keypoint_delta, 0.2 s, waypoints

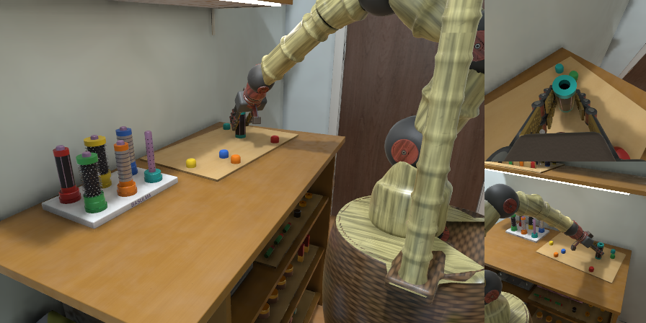R -10 326 1259, -23 66 72, 95 0 31, 38. Camera 390, 0 36 93, 100 1 0

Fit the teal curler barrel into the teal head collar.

R499494492511499504488499497
